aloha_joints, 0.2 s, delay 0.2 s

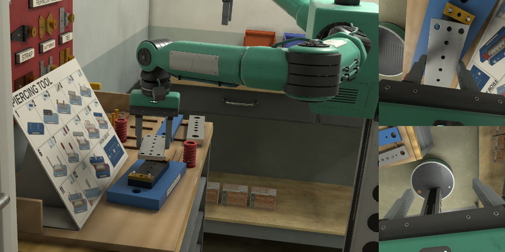R joints 119 51 -86 124 -60 101 -104, 409 -201 341, 0 1 -100, 0 -100 -1, 110. L joints 108 78 -111 109 -87 86 -53, 501 466 122, -1 0 -100, 99 12 -1, 55. Torso joints 615. Base. Camera 253 1670 566, 13 -94 -31, -99 -16 6
[1.879, 1.355, -1.930, 1.903, -1.524, 1.496, -0.917, 0.50, 2.080, 0.895, -1.497, 2.156, -1.040, 1.766, -1.814, 1.00, 0.615, 0.000, 0.000, 0.000]

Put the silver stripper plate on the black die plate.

[1.907, 1.374, -2.009, 1.864, -1.538, 1.449, -1.187, 0.41, 2.081, 0.896, -1.497, 2.156, -1.040, 1.767, -1.815, 1.00, 0.615, 0.000, 0.000, 0.000]
